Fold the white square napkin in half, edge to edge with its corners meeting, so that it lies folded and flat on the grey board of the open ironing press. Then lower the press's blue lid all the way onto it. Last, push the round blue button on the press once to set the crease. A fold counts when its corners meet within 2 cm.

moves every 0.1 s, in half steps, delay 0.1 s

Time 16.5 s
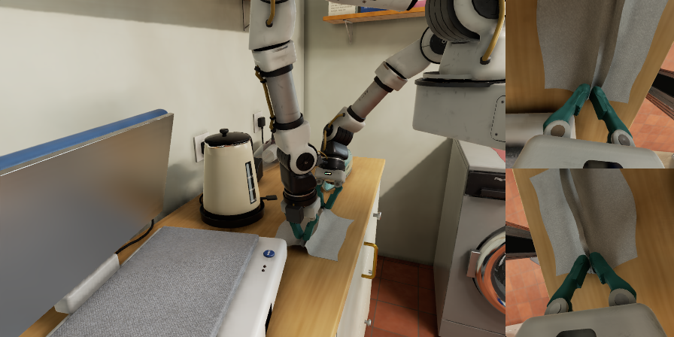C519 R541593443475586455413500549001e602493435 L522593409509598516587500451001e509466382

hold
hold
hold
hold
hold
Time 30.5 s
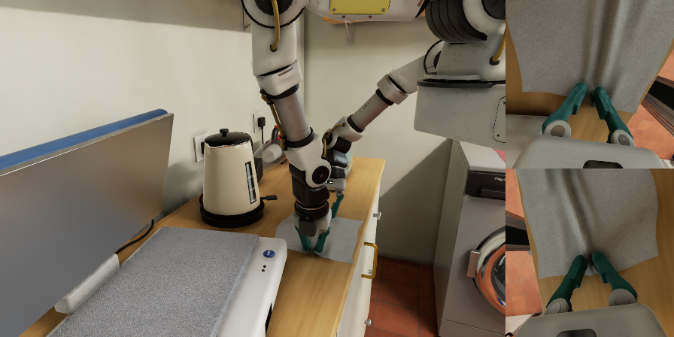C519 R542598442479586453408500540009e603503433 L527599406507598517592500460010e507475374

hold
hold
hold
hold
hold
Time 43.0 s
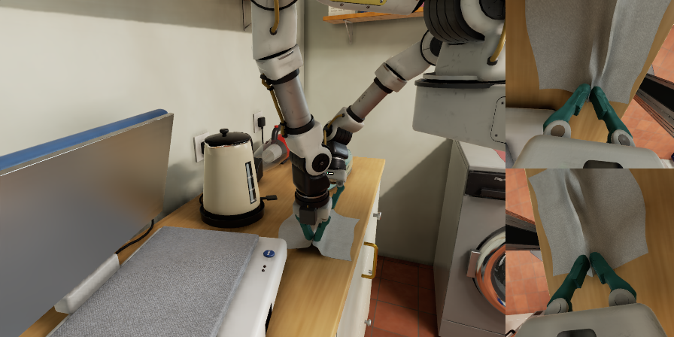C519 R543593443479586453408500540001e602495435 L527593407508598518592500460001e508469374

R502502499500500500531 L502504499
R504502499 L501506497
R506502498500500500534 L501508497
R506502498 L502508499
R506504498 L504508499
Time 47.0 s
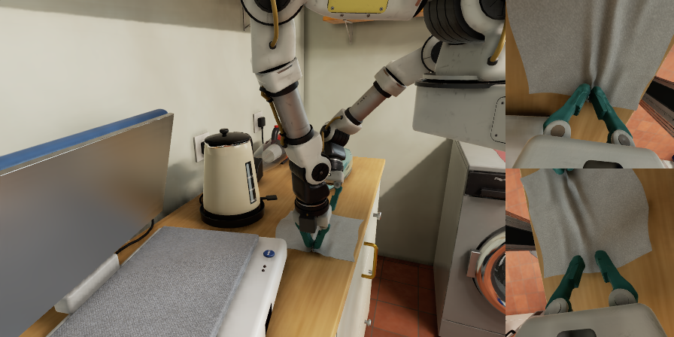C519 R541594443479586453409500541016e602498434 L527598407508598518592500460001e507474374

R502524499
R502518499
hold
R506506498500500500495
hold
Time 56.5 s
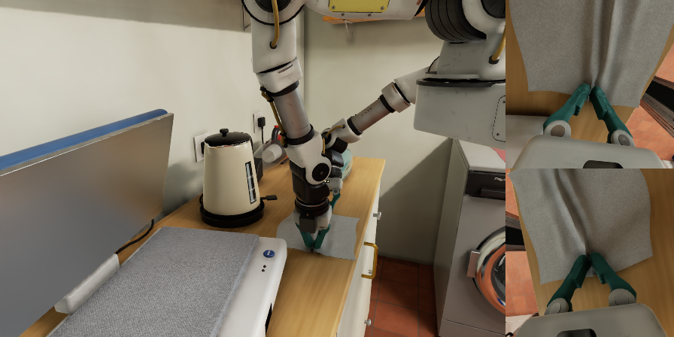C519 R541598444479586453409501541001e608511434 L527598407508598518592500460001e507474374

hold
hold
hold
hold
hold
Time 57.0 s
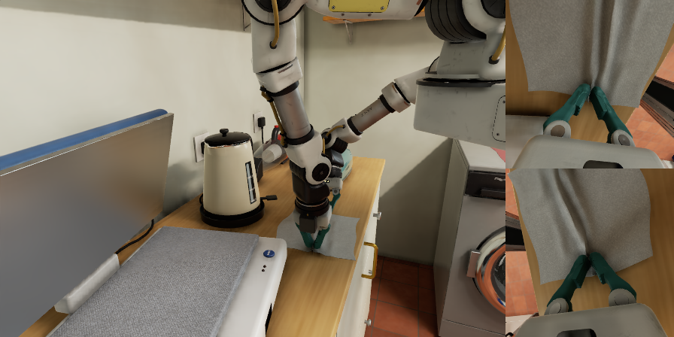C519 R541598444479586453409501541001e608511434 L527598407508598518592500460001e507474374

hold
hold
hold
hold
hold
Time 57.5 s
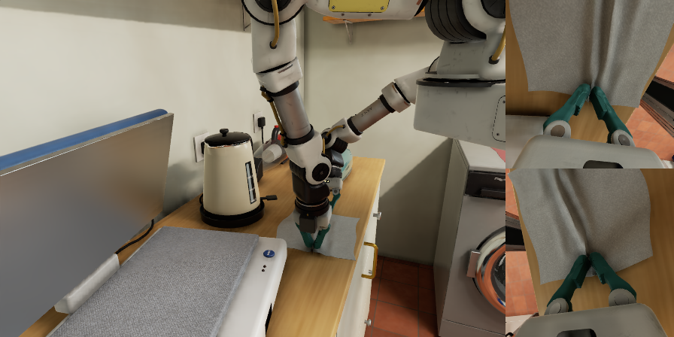C519 R541598444479586453409501541001e608511434 L527598407508598518592500460001e507474374

hold
hold
hold
hold
hold
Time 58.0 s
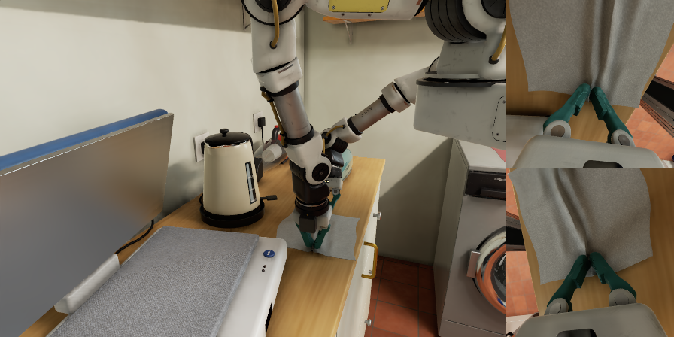C519 R541598444479586453409501541001e608511434 L527598407508598518592500460001e507474374

hold
hold
hold
hold
hold
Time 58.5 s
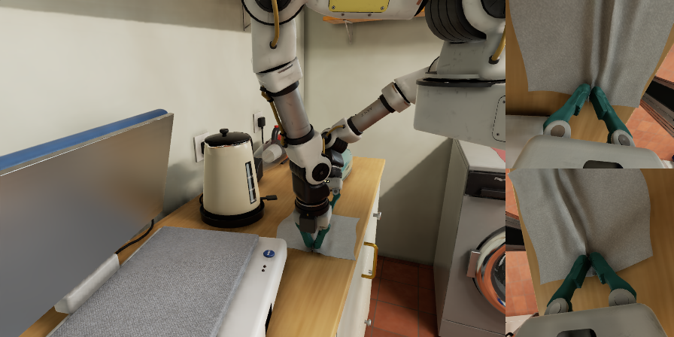C519 R541598444479586453409501541001e608511434 L527598407508598518592500460001e507474374

hold
hold
hold
hold
hold
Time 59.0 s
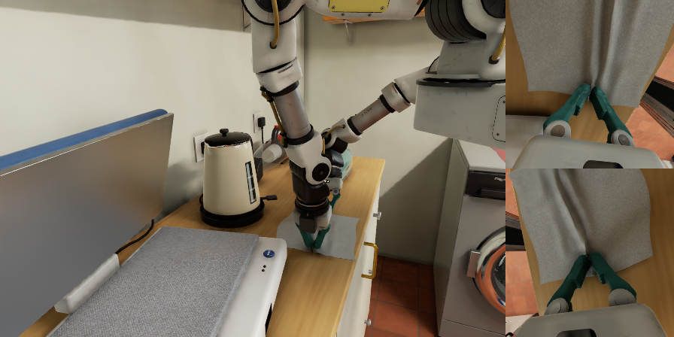C519 R541598444479586453409501541001e608511434 L527598407508598518592500460001e507474374

hold
hold
hold
hold
hold
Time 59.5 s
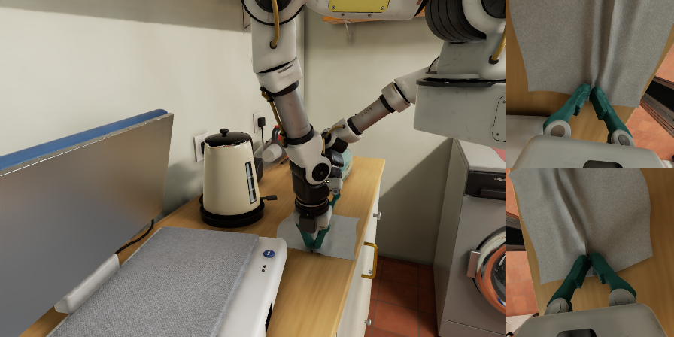C519 R541598444479586453409501541001e608511434 L527598407508598518592500460001e507474374

hold
R505502496 L502496499
R505492496 L502494499
R505480496 L502488499
R503470497 L502482499
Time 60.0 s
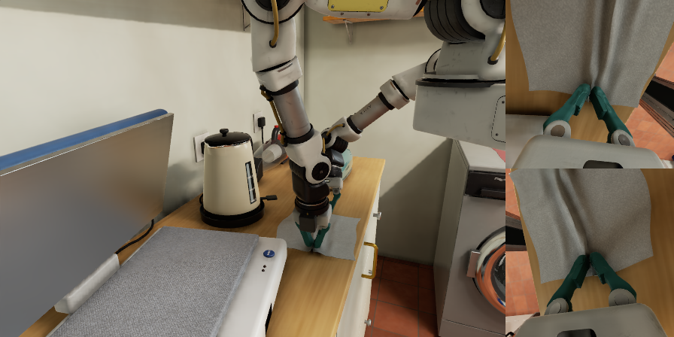C519 R541598443480586453409501541002e607508435 L527597407508598518592500460001e507473374

R504470499501498502495e490454508 L504480499
R504478499e490470497 L504484499
R503486497500500500500 L501488497
R503492497
hold
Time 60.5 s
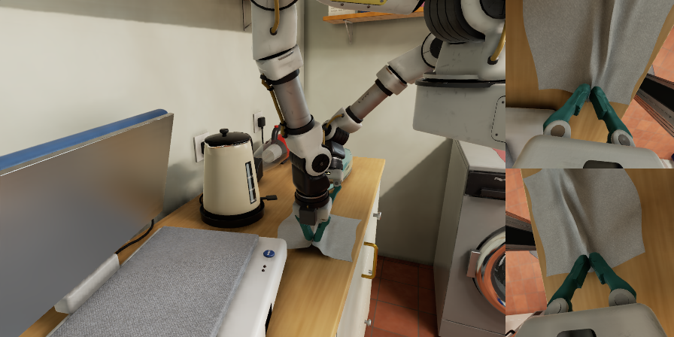C519 R541593443479586453409500541000e605498438 L527593407508598518592500460001e508469374

hold
hold
hold
hold
hold
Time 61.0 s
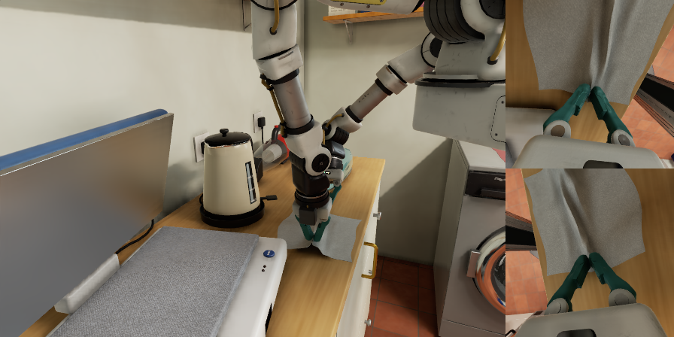C519 R541592443479586453409500541000e605497438 L527593407508598518592500460001e508469374

R502498499
hold
hold
hold
hold
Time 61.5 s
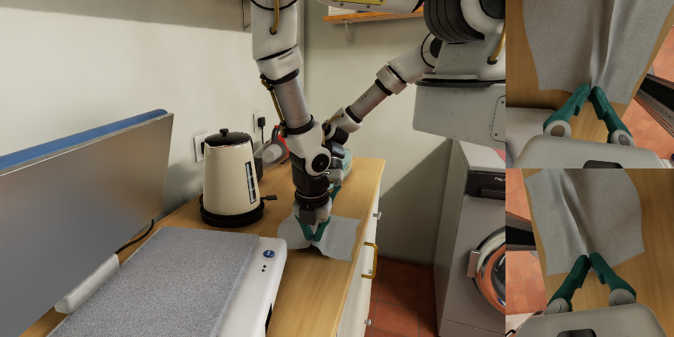C519 R541592443479586453409500540000e605498438 L527593407508598518592500460001e508469374

hold
hold
hold
hold
hold
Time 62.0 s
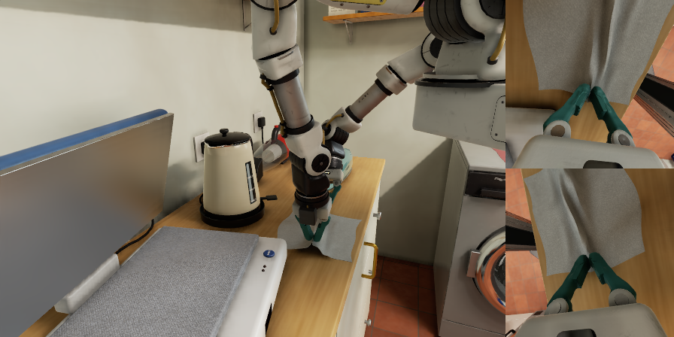C519 R541592443479586453409500541000e605498438 L527593407508598518592500460001e508469374

hold
hold
hold
hold
hold
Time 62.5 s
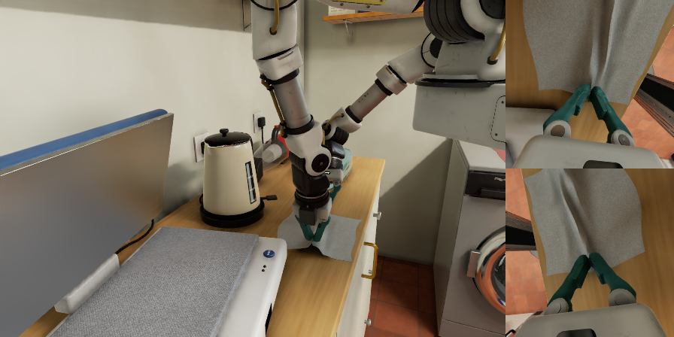C519 R541592443479586453409500541000e605498438 L527593407508598518592500460001e508469374

hold
R506500498500500500514 L502500499
R506502498500500500525 L502502499
R506504498 L504504499
R505506496 L504504499
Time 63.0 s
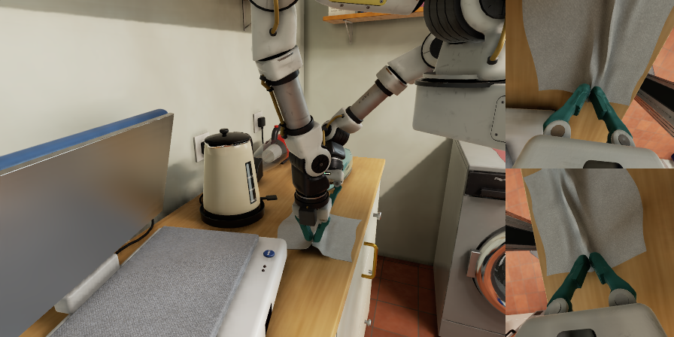C519 R541593443479586453409500541008e605498438 L527594407508598518592500460001e508469375

R506512498e498516488 L502504499
R504516499e498526484 L502506499
R501518497e502532482
R503516497 L502502499
R504512499
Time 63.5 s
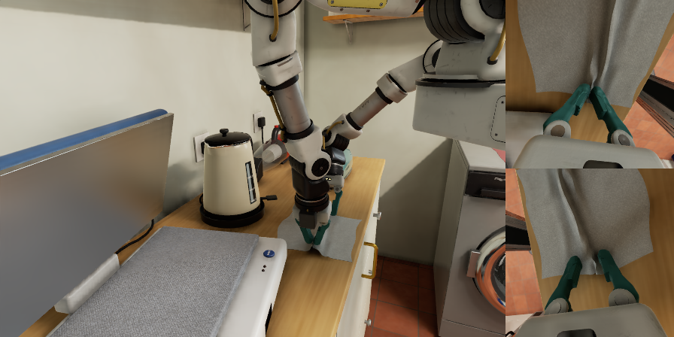C519 R542597443480586453408501540025e605503435 L527595407508598518592500460001e507471375

R502506499501500502496 L504500499
R504504501500500500493
R504504501500500500490 L503500501
R505506502
R507504502502500499492 L503498503
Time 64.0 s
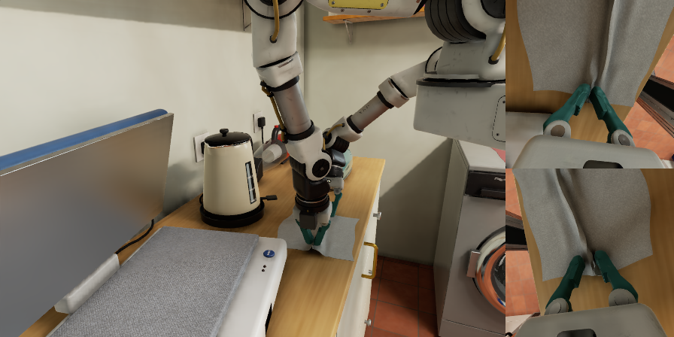C519 R541598443479586453408500540015e606507434 L527596408508598518592500460001e507472375

R507506502502500499493 L503498503
R506504500500500500497 L503498503
R507504502
L503498503
R507506502
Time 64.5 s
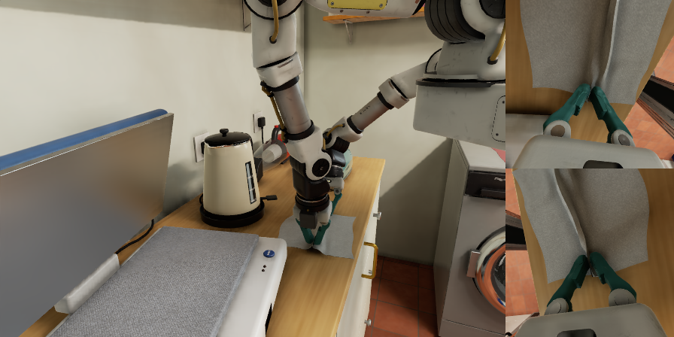C519 R542598444479586453408500540002e606507434 L528596408508598518592500460001e507472375

R507506502e499512490 L503498503
R508506504
R507506502 L503498503
R507506502
R507504502 L503498503
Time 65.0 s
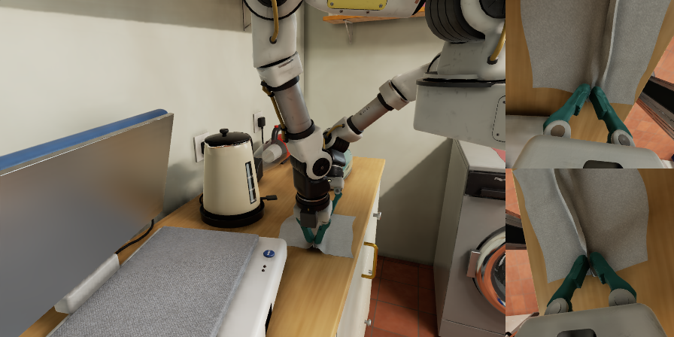C519 R542598445479586453408500540002e606509433 L528596409508598518592500460001e507472376

R507496502 L503496501
R507486502 L503494501
R504476499 L502490499e501492497
R503470497 L503488497e501490497
R503474497 L503488497e501492497
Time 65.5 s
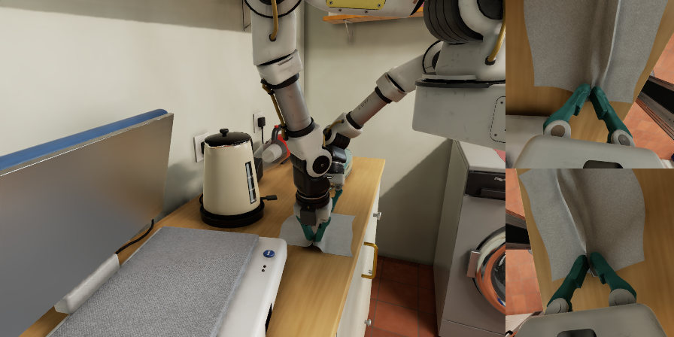C519 R542596445479586453408500540002e604502434 L528594410508598518592500460001e507471376

R504480499 L502490499e501490504
R504488499 Le501496504
hold
R502498499
hold
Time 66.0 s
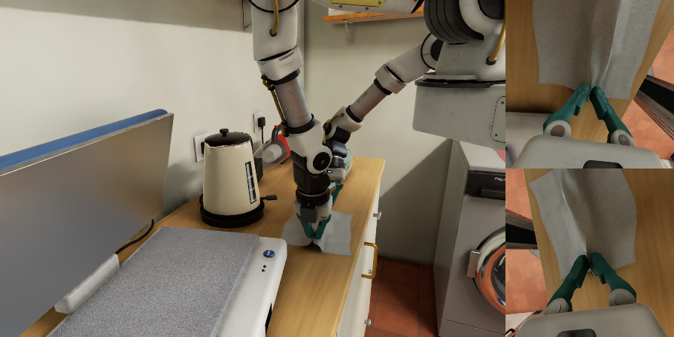C519 R543592445479586453408500540002e603497435 L528593410508598518592500460001e508469376

hold
hold
hold
hold
hold
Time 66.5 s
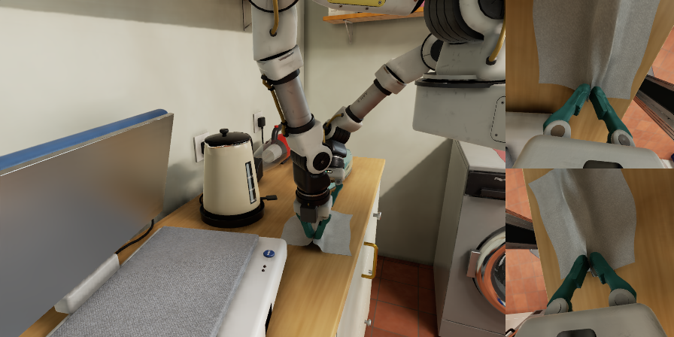C519 R542592445479586453408500540002e603497435 L528593410508598518592500460001e508469376

hold
hold
hold
hold
hold
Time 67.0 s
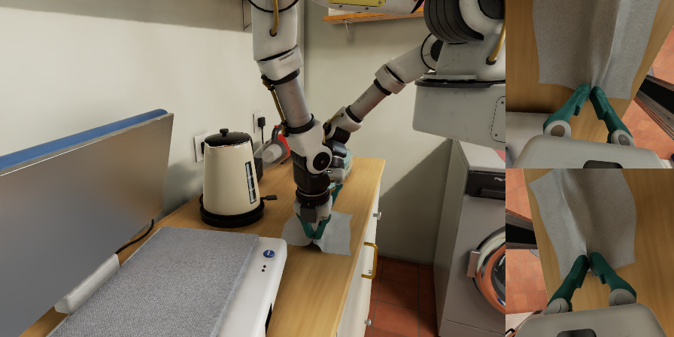C519 R542592445479586453408500540002e603497435 L528593410508598518592500460001e508469376

hold
hold
hold
hold
hold
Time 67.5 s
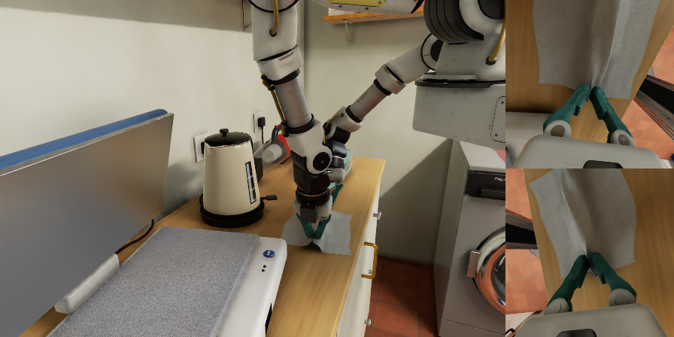C519 R542592445479586453408500540002e603497435 L528593410508598518592500460001e508469376

hold
hold
hold
R501482502501502504500 L497482503501502504500
R496464508505504509500 L493464509503504508500
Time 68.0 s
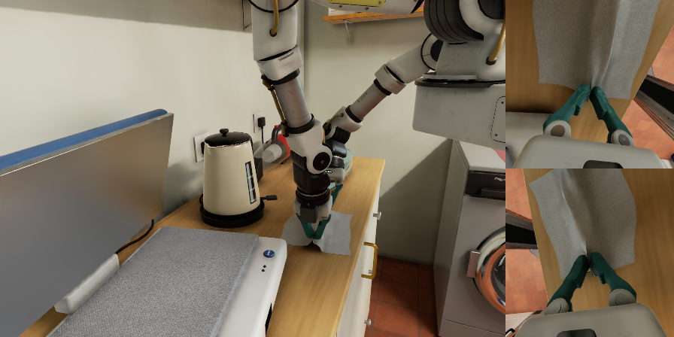C519 R542592445479586453408500540002e603497435 L528593410508598518592500460001e508469376

R494444513507506514500 L487444517503506509500
R493428515509506518500 L481430524507506513500
R490420519509508520500 L477422530508508516500
R485424522509508520500 L471428532508508516500
R470442534512508521500 L458446543508510516500
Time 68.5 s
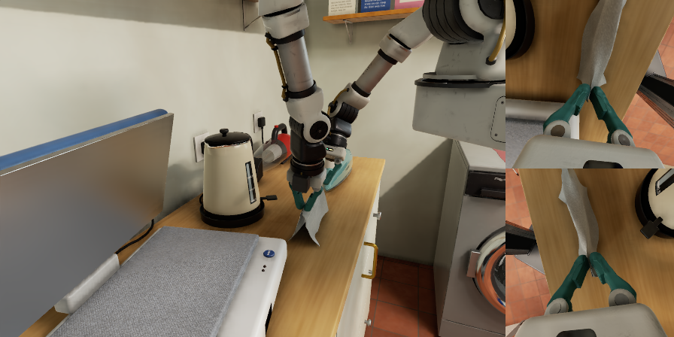C519 R540576450464585461413483545002e603477438 L523576416497597523588513455001e512455376

R455466546512510521500 L443466554510510516500
R448490550511510519500 L434490560509510514500
R449508548511510519500 L437506556509510514500
R477526525507506514500 L471526532506508511500e476544498
R509538501503504509500 L505538502
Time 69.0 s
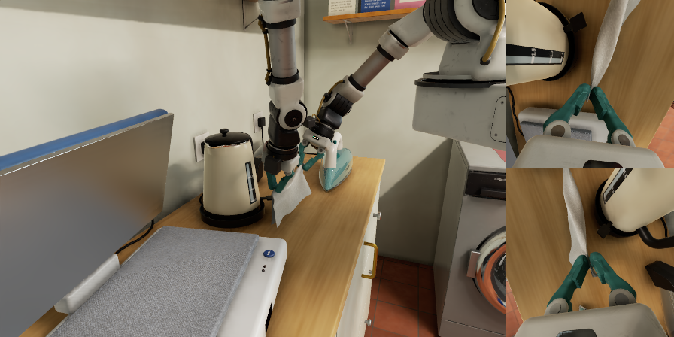C519 R527571461446580473421464549002e605477440 L507572430488594531581527449001e516450382

R530542483 L528540484
R537540478 L536538476
R538538476 L538538476
R537538478 L539538478
R538538476 L539538478
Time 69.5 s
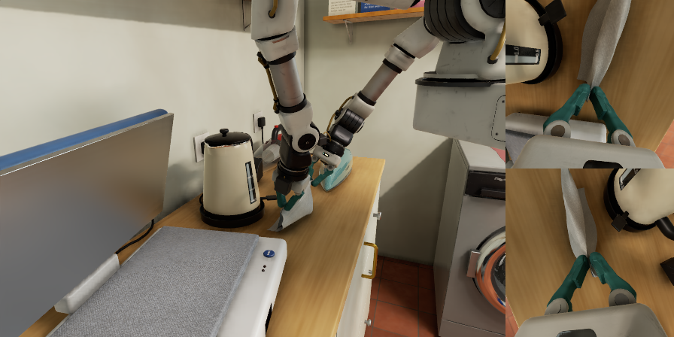C519 R534581458444579475423461550002e608481444 L513582426487594531581529448001e509463376

R538536476 L538536476
R538536476 L537534474
R538536476e525520523 L537534474e492554467
R538532476500500500500e533520527 L538532476e495564451
R537528478e539524531 L535528479e506568434
